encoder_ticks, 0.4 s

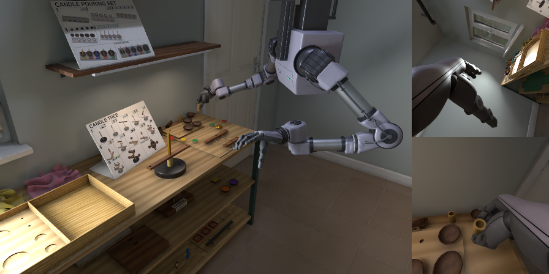R joints -17 50 86 8 -45 106, 417 -651 132, 41 10 -91, 24 -97 0, 21, tips 15 26 124, 22 63 125, 5 62 126, -12 42 58, -28 39 52. L joints -51 28 135 -74 -40 68, 314 365 309, 59 53 -61, -77 13 -62, 96, tips 15 12 123, 26 -105 124, 5 -106 125, -16 -106 122, -40 -102 103. Torso joints 561. Base. Camera 568 1291 851, -9 -89 -44, -100 10 1
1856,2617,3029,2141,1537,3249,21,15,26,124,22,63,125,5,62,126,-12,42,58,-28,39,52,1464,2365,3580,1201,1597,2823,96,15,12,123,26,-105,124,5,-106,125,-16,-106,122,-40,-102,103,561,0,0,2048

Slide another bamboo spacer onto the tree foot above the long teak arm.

1841,2620,3177,2205,1533,3083,7,15,34,123,22,59,124,5,58,124,-12,42,58,-27,39,52,1464,2364,3580,1201,1598,2822,96,15,12,123,26,-105,124,5,-106,125,-16,-106,122,-40,-102,103,561,0,0,2048
